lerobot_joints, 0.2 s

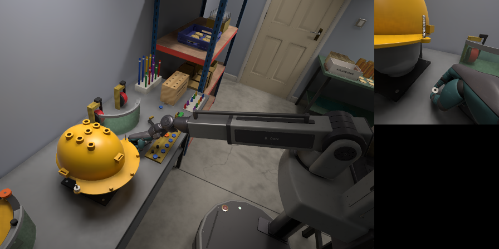R joints -2 68 143 51 -35 -25, 743 145 26, 2 55 -84, 100 5 6, 0, tips 15 39 121, 16 65 123, 7 32 70, -8 29 64, -17 31 57. Torso joints 689. Base. Camera 395 671 782, 18 -74 -65, -91 -38 18
{"j1.pos": -1.8, "j2.pos": 68.3, "j3.pos": 142.8, "j4.pos": 51.5, "j5.pos": -34.6, "j6.pos": -25.4, "grip.pos": 0, "thumb_x.pos": 15.2, "thumb_y.pos": 39.4, "thumb_z.pos": 121.3, "index_x.pos": 15.7, "index_y.pos": 65.2, "index_z.pos": 122.6, "middle_x.pos": 7.1, "middle_y.pos": 32.4, "middle_z.pos": 70.4, "ring_x.pos": -7.9, "ring_y.pos": 28.8, "ring_z.pos": 64.1, "little_x.pos": -17.3, "little_y.pos": 30.8, "little_z.pos": 56.5, "t1.pos": 688.8, "forward.pos": 0.0, "left.pos": 0.0, "turn_left.pos": 0.0}

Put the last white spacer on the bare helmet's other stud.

{"j1.pos": -1.5, "j2.pos": 69.2, "j3.pos": 130.0, "j4.pos": 50.5, "j5.pos": -35.4, "j6.pos": -24.4, "grip.pos": 1, "thumb_x.pos": 16.3, "thumb_y.pos": 49.6, "thumb_z.pos": 118.1, "index_x.pos": 16.7, "index_y.pos": 54.4, "index_z.pos": 120.7, "middle_x.pos": 7.1, "middle_y.pos": 32.3, "middle_z.pos": 69.4, "ring_x.pos": -8.1, "ring_y.pos": 28.9, "ring_z.pos": 62.9, "little_x.pos": -16.7, "little_y.pos": 30.8, "little_z.pos": 57.0, "t1.pos": 688.9, "forward.pos": 0.0, "left.pos": -0.1, "turn_left.pos": 0.0}
